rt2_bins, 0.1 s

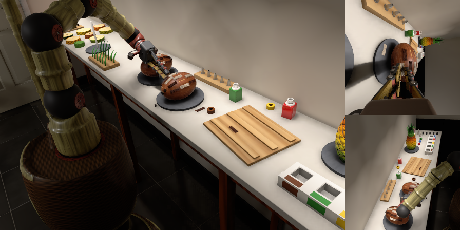R 478 181 950, 19 -87 -45, 7 -44 89, 11. Base. Camera 40 -921 1510, 31 77 -55, 89 -44 -11

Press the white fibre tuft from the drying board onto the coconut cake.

0 128 128 128 128 128 128 238 128 128 128
